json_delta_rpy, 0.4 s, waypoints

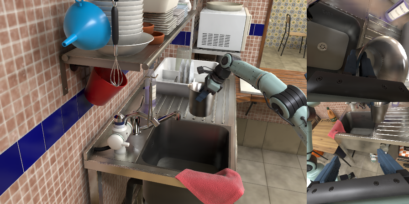R 265 -87 505, 27 78 -57, 93 -35 -5, 94. L 549 304 387, 48 25 -84, 74 -63 24, 14. Camera -344 1095 917, 77 -47 -43, -51 -86 3

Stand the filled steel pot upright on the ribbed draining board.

{"right": {"position": {"x": -0.5, "y": -0.3, "z": 0.1}}, "left": {"position": {"x": 62.1, "y": -57.3, "z": -4.1}, "rotation": {"roll": -0.6, "pitch": -1.0, "yaw": 0.0}, "grip": 0.00}}
